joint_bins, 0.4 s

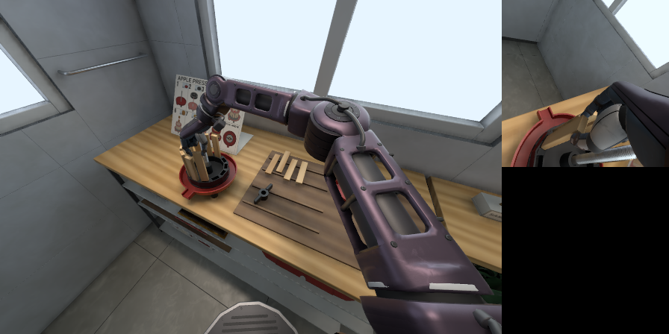R joints 101 4 -96 61 125 -61 -40, 530 143 200, -1 1 -100, 0 100 1, 12, tips 12 22 105, 13 57 106, 6 37 56, -8 35 50, -18 34 45. Torso joints 602. Base. Camera 133 -4 526, 71 -3 -70, -4 -100 0

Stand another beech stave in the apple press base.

124 129 127 130 125 131 128 0 128 128 128 128 128 128 128 128 128 128 128 128 128 128 128 128 128 128 128
